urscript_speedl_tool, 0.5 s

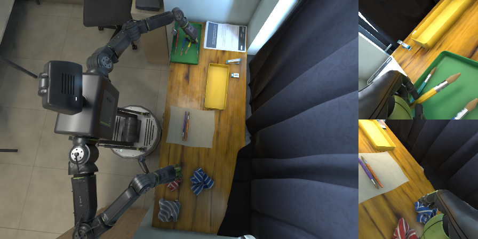R -62 970 -73, -1 100 0, 96 1 27, 96, tips 15 -12 123, 21 106 124, 4 106 125, -13 107 122, -28 104 102. L 79 1124 776, 1 100 0, -92 1 39, 1, tips 17 -35 106, 19 -57 107, 6 -45 64, -10 -41 57, -22 -41 52. Base. Camera 1922, 0 98 20, 100 0 0

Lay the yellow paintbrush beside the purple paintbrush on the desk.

speedl(in_tool([0.000, 0.000, 0.000, 0.00, 0.00, 0.00]), a=5) # right
rq_move(0) # right
set_thumb([0.000, 0.000, 0.000]) # right
set_index([0.000, 0.000, 0.000]) # right
set_middle([0.000, 0.000, 0.000]) # right
set_ring([0.000, 0.000, 0.000]) # right
set_little([0.000, 0.000, 0.000]) # right
speedl(in_tool([0.124, -0.043, -0.023, 0.00, 0.00, 0.00]), a=5) # left
rq_move(254) # left
set_thumb([0.000, 0.000, 0.000]) # left
set_index([0.000, 0.000, 0.000]) # left
set_middle([0.000, 0.000, 0.000]) # left
set_ring([0.000, 0.000, 0.000]) # left
set_little([0.000, 0.000, 0.000]) # left
set_base([0.000, 0.000, 0.000])
